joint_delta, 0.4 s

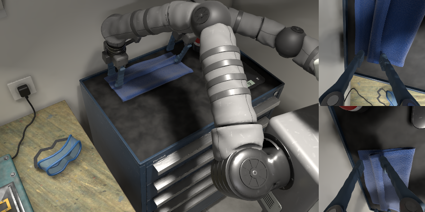R joints 89 -8 -80 42 -134 94 -81, 712 102 49, 29 14 -95, -93 -20 -31, 45. L joints 122 -13 140 80 36 62 41, 650 372 48, 18 4 -98, -96 -20 -19, 42. Camera -208 544 847, 62 -26 -74, -36 -93 2

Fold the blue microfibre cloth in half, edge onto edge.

R470565496652438437615500 L518492526563595392468502
